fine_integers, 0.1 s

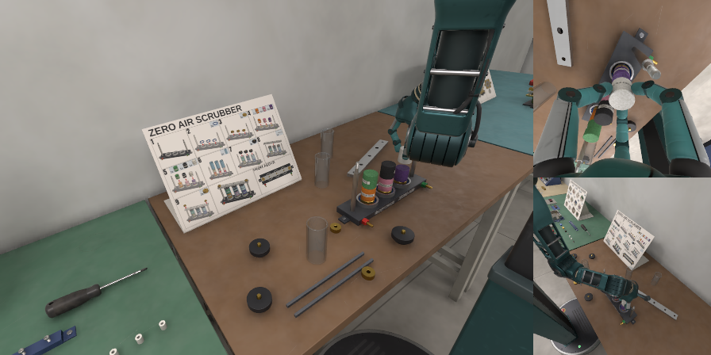R 280 -289 932, 0 0 -100, -100 2 0, 32, tips 0 -25 152, 21 12 152, -21 12 152. Base. Camera -113 436 1336, 72 -45 -53, -57 -82 -8
27952,-28861,93167,-21897,22449,12,3247,0,-2494,15182,2092,1208,15217,-2123,1226,15238,0,0,0

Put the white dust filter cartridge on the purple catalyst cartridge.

27951,-28869,92774,-21918,22465,-53,1773,0,-1505,14777,688,363,14592,-683,460,14587,2,3,5
